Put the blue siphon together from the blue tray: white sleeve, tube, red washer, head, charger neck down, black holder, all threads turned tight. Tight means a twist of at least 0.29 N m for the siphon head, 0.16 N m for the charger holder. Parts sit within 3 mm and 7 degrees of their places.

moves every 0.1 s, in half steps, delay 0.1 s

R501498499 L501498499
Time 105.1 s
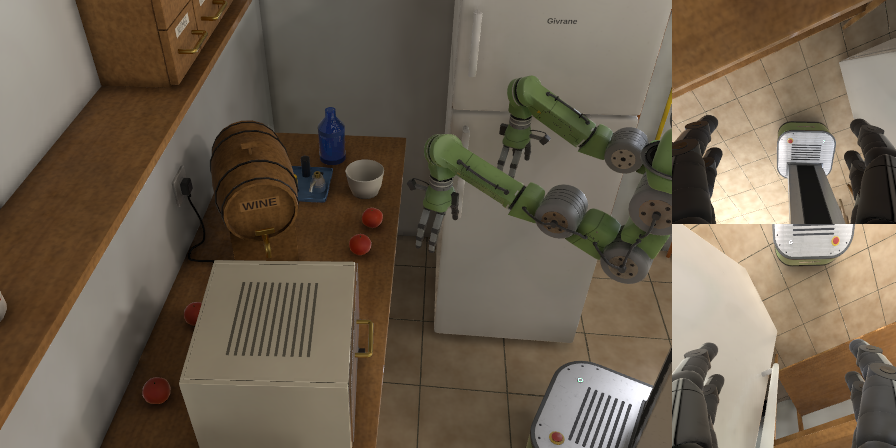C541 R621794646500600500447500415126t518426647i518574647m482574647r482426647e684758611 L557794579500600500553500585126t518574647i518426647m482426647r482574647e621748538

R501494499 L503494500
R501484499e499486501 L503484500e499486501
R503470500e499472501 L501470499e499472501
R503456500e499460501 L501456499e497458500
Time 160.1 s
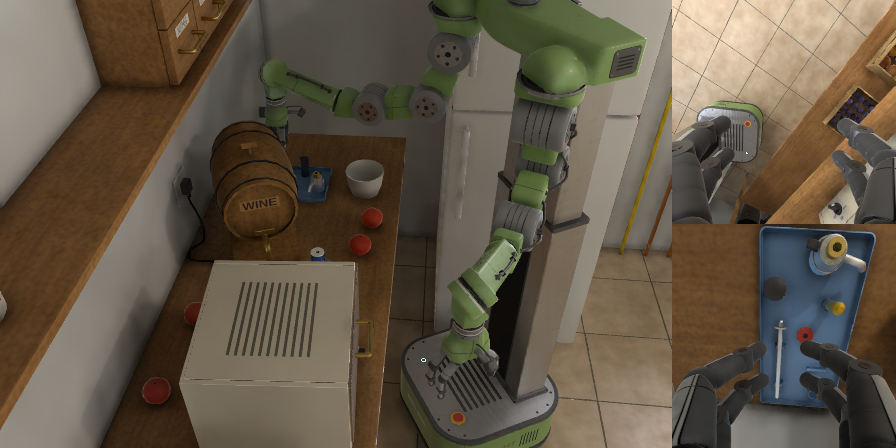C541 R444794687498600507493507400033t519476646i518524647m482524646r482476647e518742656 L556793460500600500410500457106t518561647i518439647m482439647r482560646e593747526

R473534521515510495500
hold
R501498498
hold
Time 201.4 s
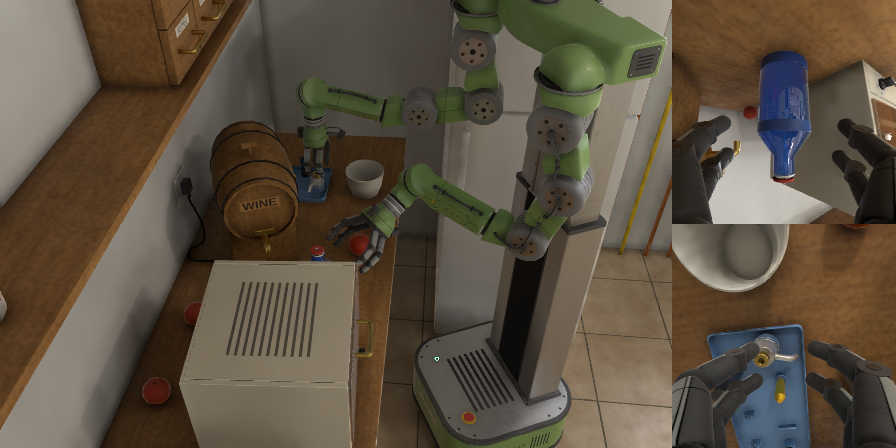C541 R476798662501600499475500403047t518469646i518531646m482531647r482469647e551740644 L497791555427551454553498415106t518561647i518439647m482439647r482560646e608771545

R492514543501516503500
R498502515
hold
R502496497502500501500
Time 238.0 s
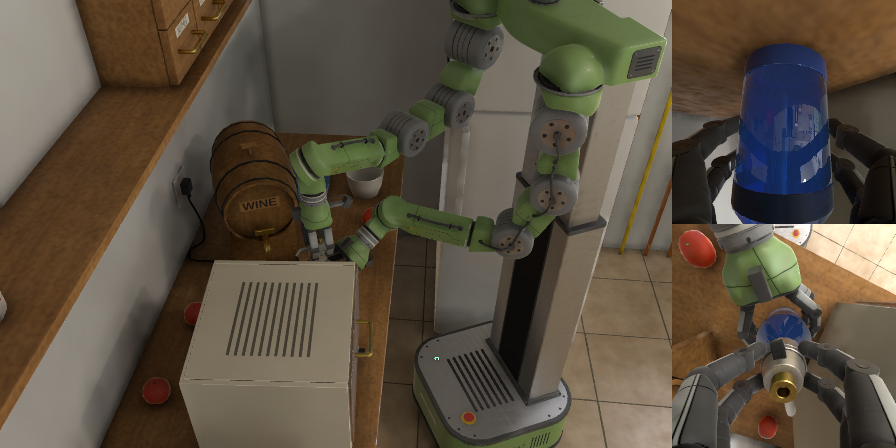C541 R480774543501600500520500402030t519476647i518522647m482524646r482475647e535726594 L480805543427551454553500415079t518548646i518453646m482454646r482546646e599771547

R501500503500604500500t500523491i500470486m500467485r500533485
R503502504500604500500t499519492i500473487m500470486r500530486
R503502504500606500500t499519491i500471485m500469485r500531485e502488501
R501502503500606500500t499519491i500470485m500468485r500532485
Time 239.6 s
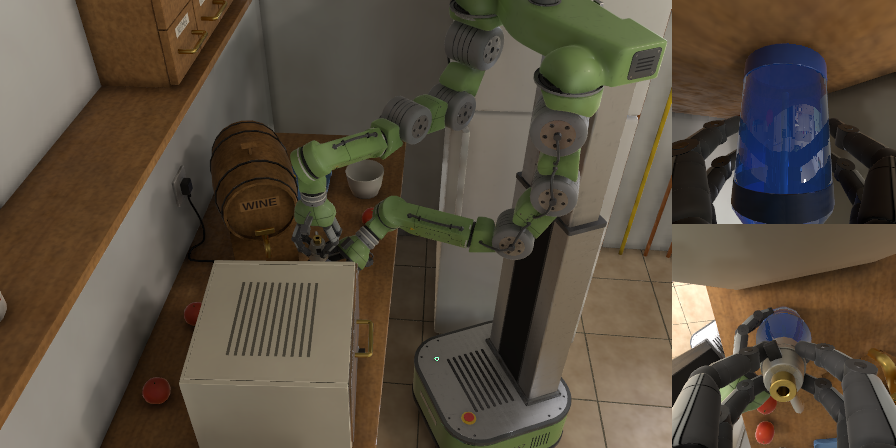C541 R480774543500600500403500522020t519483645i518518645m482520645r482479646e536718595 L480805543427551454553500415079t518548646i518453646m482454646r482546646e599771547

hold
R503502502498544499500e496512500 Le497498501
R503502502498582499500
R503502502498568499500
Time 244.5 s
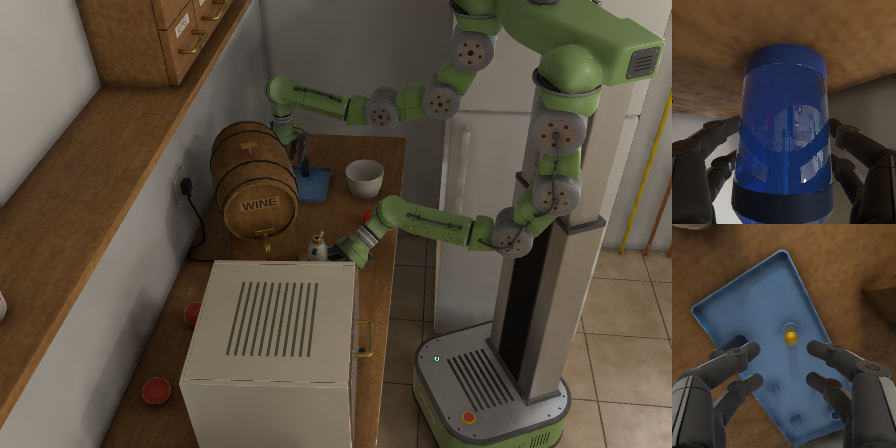C541 R453801671502600499442501419045t518469647i518531646m482531647r482470646e526743652 L479805544427551454553500415079t518548646i518453646m482454646r482546646e599770547

hold
hold
hold
R501498498
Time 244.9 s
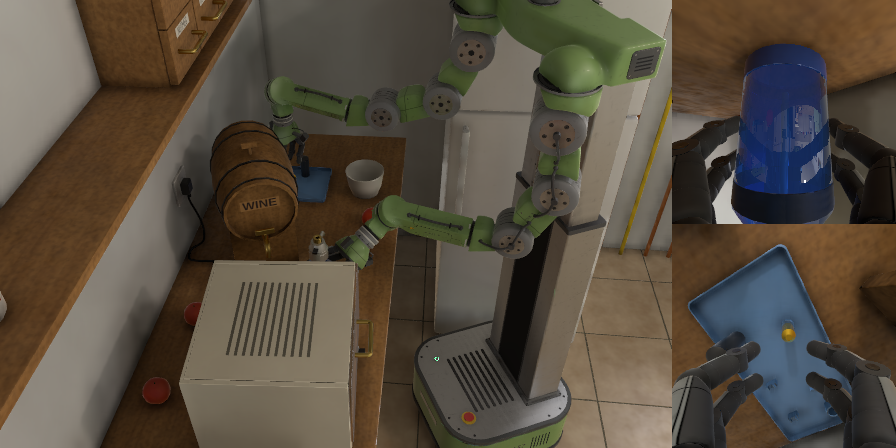C541 R452801671500600500442500418045t518469647i518531646m482531647r482470646e527744652 L480805543427551454553500415079t518548646i518453646m482454646r482546646e599771547

R500498496
R501498494
hold
hold
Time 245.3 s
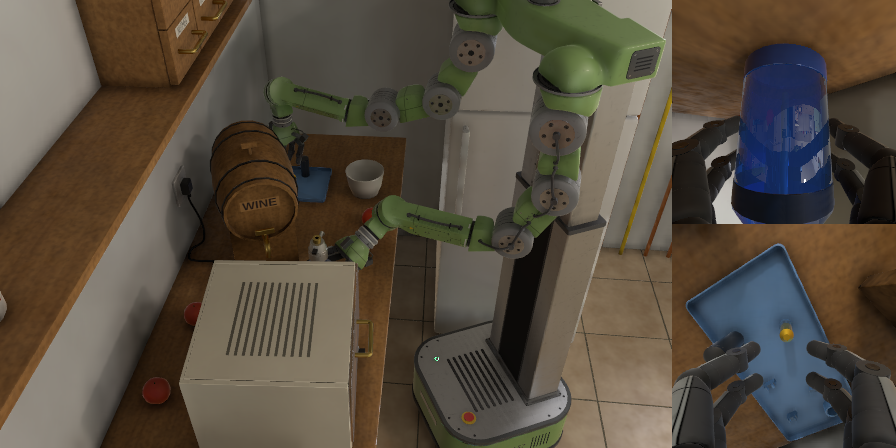C541 R452801670500600500442500418045t518469647i518531646m482531647r482470646e527744651 L480805543427551454553500415079t518548646i518453646m482454646r482546646e599771547

hold
R505520496t500505500i500495500m500495500r500504500
R505542491
R505552491t500505500m500495500r500504500
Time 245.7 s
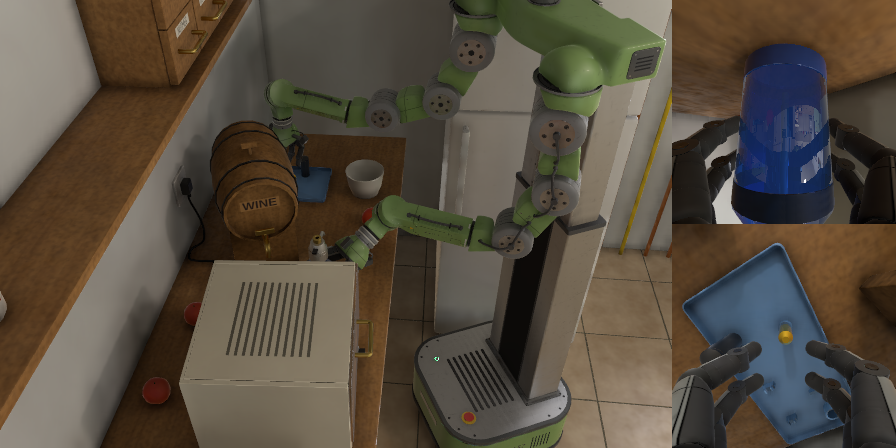C541 R452804670500600500442500419040t518472647i518528646m482529647r482471646e527744651 L480805543427551454553500415079t518548646i518453646m482454646r482546646e599771547

R503544495t500505500i500495500m500495500r500504500
R503528499m500496500r500504500
R503508499t500501500i500499500m500498500r500501500
Rt500506498i500492498m500491497r500508498
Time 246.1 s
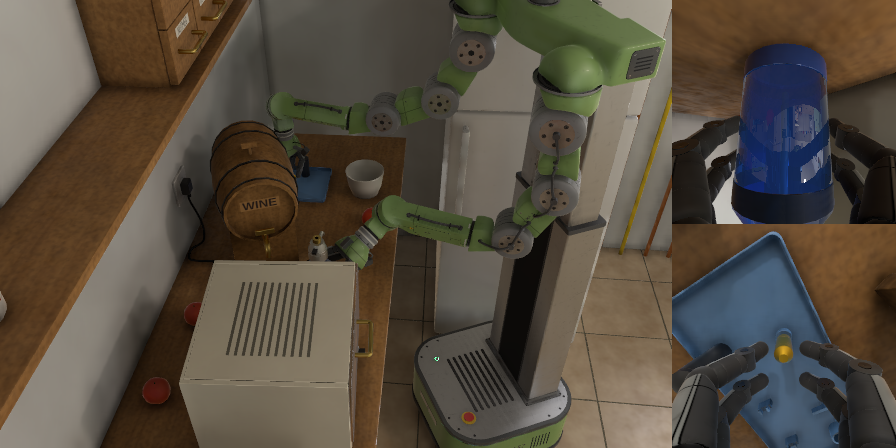C541 R452812669501600500442500419030t518478647i518523646m482523647r482476646e527747651 L480805543427551454553500415079t518548646i518453646m482454646r482546646e599771547

Rt500501500i500499500m500499500r500501500
Rt500503499i500496499m500496499r500504499
Rt500497501i500502501m500503501r500499501
Ri500502501r500499501
R503496499
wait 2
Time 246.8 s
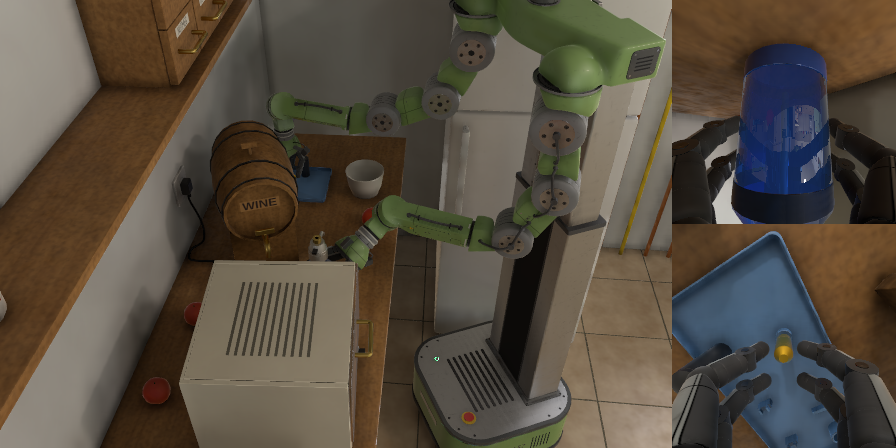C541 R452812669500600500442500418028t518478647i518521647m482521646r482478646e527747651 L480805543427551454553500415079t518548646i518453646m482454646r482546646e599771547

hold
R503500499t500505500i500495500m500496500r500505500
hold
Rt500505500i500495500m500496500r500505500
R503498499500500500500t500505500i500495500m500496500r500505500
Rt500505500i500495500m500496500r500505500 Lt500475498i501536494m501535493r501464492
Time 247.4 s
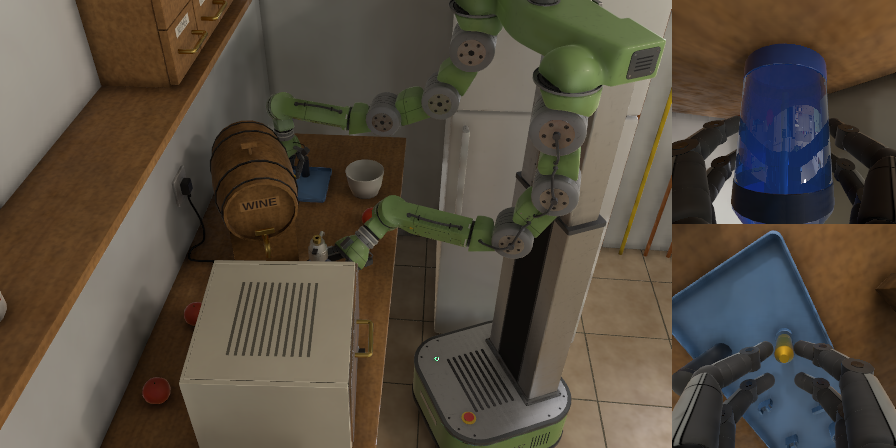C541 R452812669500600500442500418019t518483647i518517647m482518646r482483647e527747651 L480805543427551454553500415079t518548646i518453646m482454646r482546646e599771547

Rt500503500i500499500m500496500r500505500
Rt500500499m500496500r500505500
Rm500496500r500505500
Rm500496500r500505500
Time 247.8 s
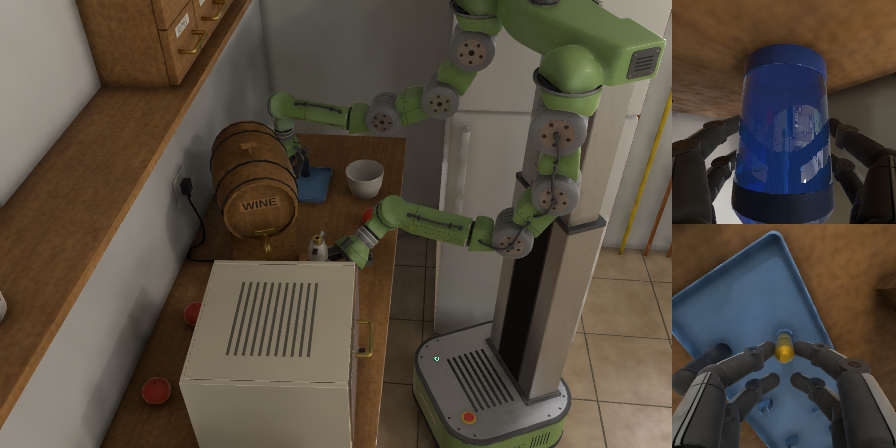C541 R452812669500600500442500418016t518485647i518517647m482513646r482488647e527747651 L480805543427551454553500415079t519548647i518453646m482454646r482546646e599771547

Rm500496500r500505500
Rt500499500m500496500r500505500
R503492499m500496500
R503464499m500495500
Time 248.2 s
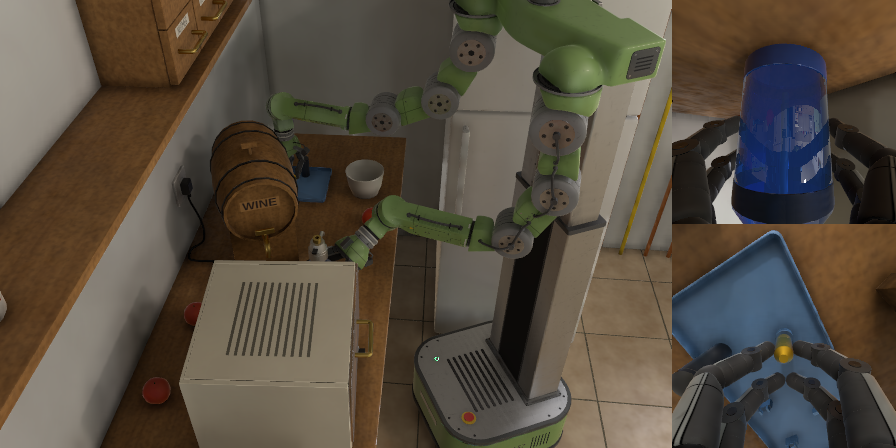C541 R452812669501600500442500418017t518484646i518516647m482509646r482494647e527747651 L480805543427551454553500415079t519548647i518453646m482454646r482546646e599771547

R503436499t500503499i500494498m500495498r500506497
R503448499t500510496i500484494m500487493r500515492
R504480497t500516494i500477490m500479488r500524487
Rt500498501i500502501m500498500r500501500
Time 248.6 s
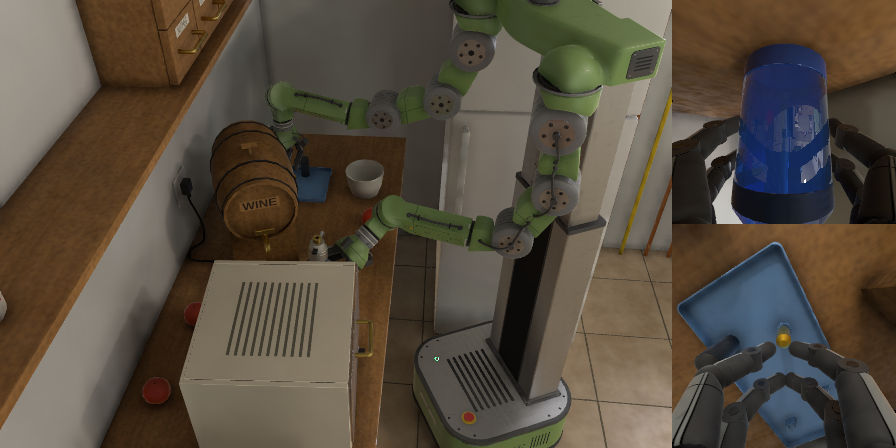C541 R452803669500600500442500418007t518487645i518510645m482507646r482495647e527745651 L480805543427551454553500415079t519548647i518453646m482454646r482546646e599771547

Rt500498503i500503504m500497501
R503498499t500499502
Rt500502501i500499501
Rt500504500i500496500m500497499
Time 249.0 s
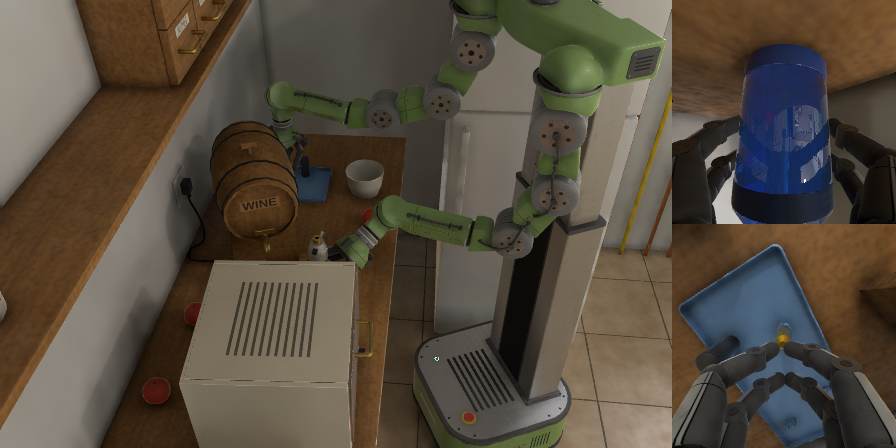C541 R452803669500600500442500418003t518489646i518508646m482507648r482494647e527745651 L480805543427551454553500415079t519548647i518453646m482454646r482546646e599771547

Rt500504500i500497500
Rt500504500
Rt500502499i500496498m500494497r500506497
Rt500507496i500488494m500486493r500514493 Li501536494m501535493r501463492
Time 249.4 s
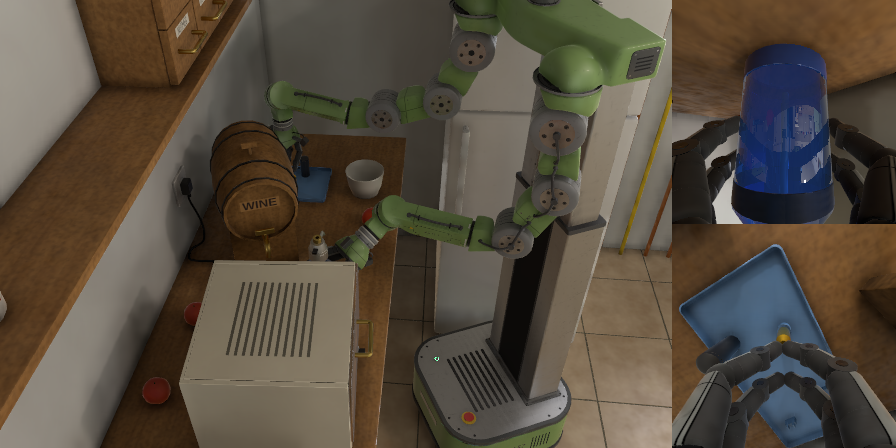C541 R452803669500600500442500418000t518492647i518506647m482507648r482493648e527745651 L480805543427551454553500415079t519548647i518453646m482454646r482546646e599771547

Rt500503499i500494498m500492497r500508497
Ri500495498m500493497r500507497 Li501536494m501535493r501464492
R503496499500502500500t500498499i500501499m500500498r500500498
R503496499500504500500t500490500i500511500m500510499r500490499
